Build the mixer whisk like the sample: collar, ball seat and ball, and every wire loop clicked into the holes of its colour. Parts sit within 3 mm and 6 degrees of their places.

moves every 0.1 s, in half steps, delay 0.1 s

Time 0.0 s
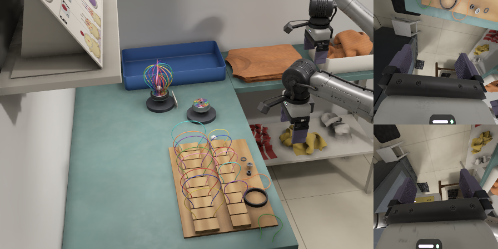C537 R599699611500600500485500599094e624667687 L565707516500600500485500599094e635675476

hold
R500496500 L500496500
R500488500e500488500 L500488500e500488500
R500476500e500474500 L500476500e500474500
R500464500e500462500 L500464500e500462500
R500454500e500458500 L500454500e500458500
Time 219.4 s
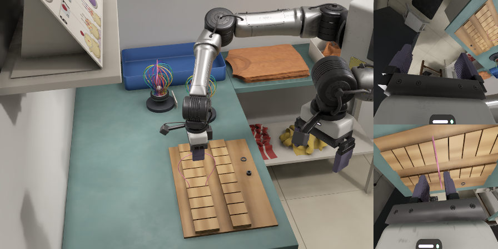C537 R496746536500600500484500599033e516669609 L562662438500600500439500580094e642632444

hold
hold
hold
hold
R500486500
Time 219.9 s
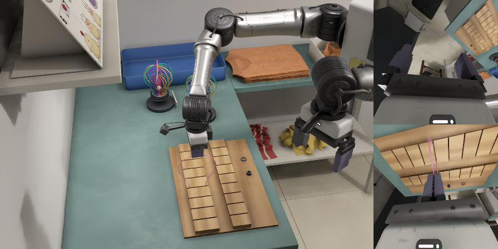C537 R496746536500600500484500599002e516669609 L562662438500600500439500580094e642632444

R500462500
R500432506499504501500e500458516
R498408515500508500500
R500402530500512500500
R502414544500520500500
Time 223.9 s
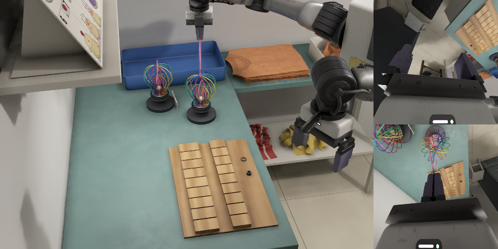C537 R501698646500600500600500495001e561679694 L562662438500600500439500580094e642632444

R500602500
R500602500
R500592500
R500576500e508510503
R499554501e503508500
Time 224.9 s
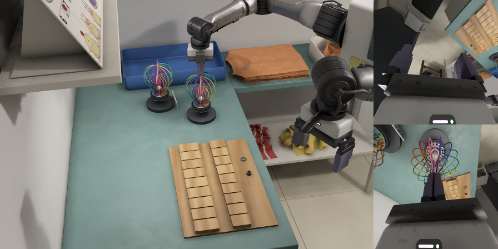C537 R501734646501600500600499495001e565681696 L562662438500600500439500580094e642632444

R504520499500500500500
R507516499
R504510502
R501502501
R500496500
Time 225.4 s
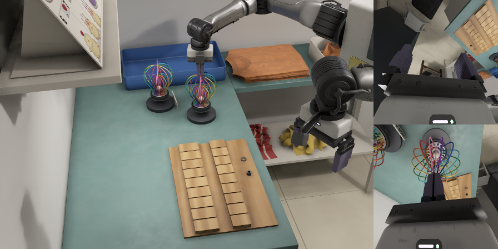C537 R500734646499600500600501495001e565681696 L562662438500600500439500580094e642632444

R500490500
hold
hold
hold
R500502500
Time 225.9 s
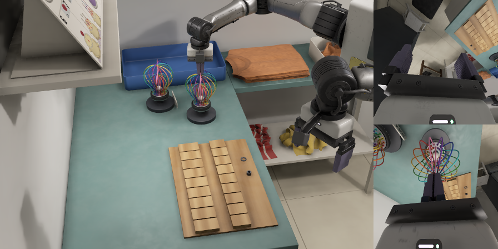C537 R500733646500600500600500495001e565681696 L562662438500600500439500580094e642632444

R499506501500500500512
hold
hold
hold
hold
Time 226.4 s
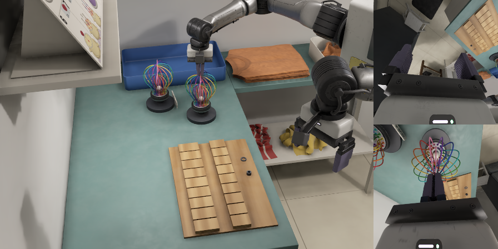C537 R500734646500600500600500495008e564681696 L562662438500600500439500580094e642632444

hold
R501496499
R501476499
R504454499e503508500
R513440497
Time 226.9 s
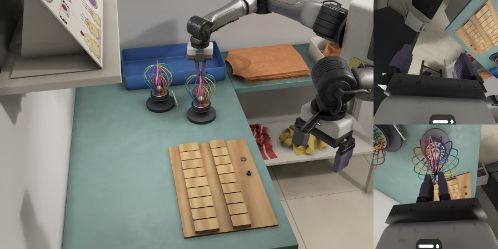C537 R500731646500600500600500495013e565681696 L562662438500600500439500580094e642632444

R529442490500500500540
R552452486500500500540
R566464481500500500540
R565476483500500500540e528518510
R552484486499500499540e522516507
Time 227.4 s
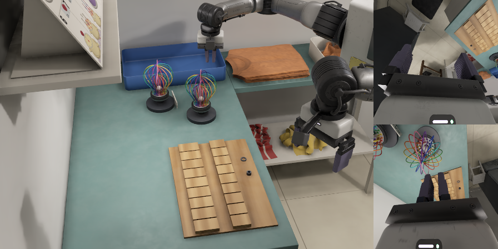C537 R512718642499600500600501495015e570683698 L562662438500600500439500580094e642632444

R529492490499500499540e510508502
R510498496e503502500
hold
hold
hold
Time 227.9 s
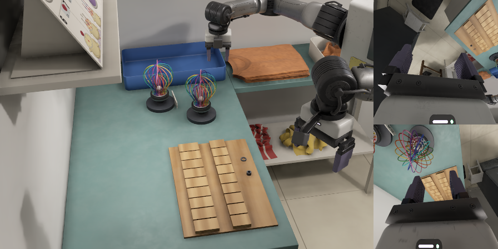C537 R517717641500600500600500495059e573686699 L562662438500600500439500580094e642632444

hold
hold
hold
hold
hold
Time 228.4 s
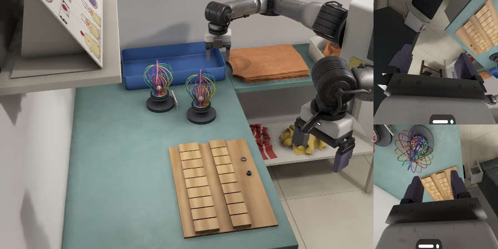C537 R517717641500600500600500495060e573686699 L562662438500600500439500580094e642632444

hold
hold
hold
hold
hold
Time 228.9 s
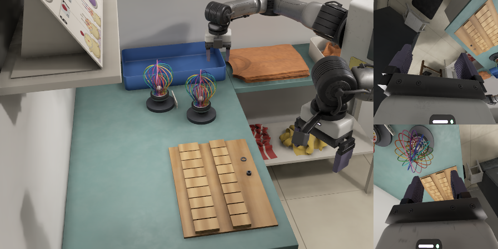C537 R517717641500600500600500495060e573686699 L562662438500600500439500580094e642632444

done
